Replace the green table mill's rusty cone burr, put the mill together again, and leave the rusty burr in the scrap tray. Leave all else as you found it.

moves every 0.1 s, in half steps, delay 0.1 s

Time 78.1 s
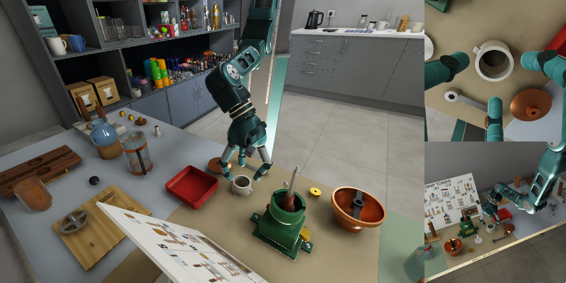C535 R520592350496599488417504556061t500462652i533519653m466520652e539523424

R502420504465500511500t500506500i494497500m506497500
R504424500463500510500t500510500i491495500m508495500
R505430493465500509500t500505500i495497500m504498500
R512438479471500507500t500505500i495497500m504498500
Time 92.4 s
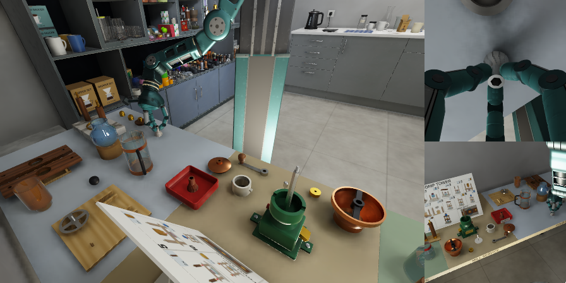C535 R441602430500600500538500593012t500487652i513507652m487508652e507515445

R531446467497486512500
R551442445498478518500
R564444431496474522500
R571450425492472525500
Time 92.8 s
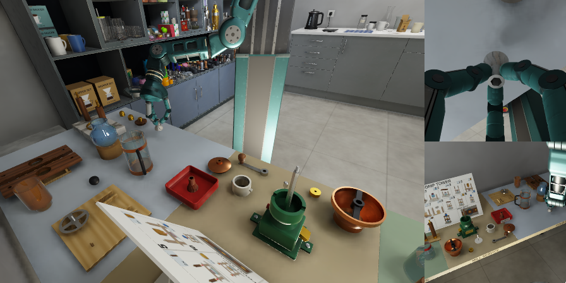C535 R447591423492600498529504596012t500487652i513507652m487508652e521521444

R571454423490472525500
R571456423490472523500
R571458423488472523500
R571460423486472521500
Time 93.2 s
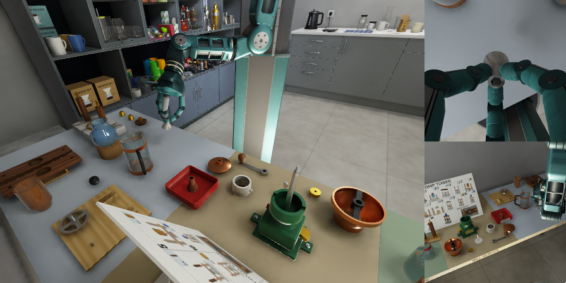C535 R461580406475596489507513599012t500487652i513507652m487508652e542526443

R571462423484472520500
R569464423484472520500
R571466423483472516500
R571466423483472512500
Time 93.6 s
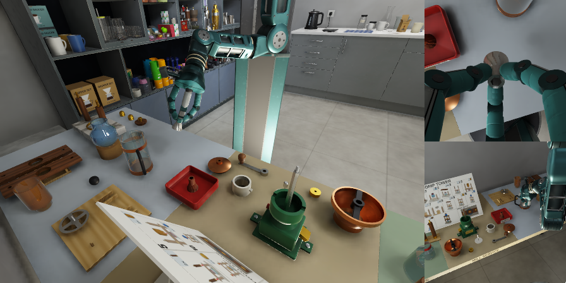C535 R476572389464589473484522596012t500487652i513507652m487508652e555526447

R571464421486472505500
R569466421496470498500
R568466419503470494500
R568466417511472489500
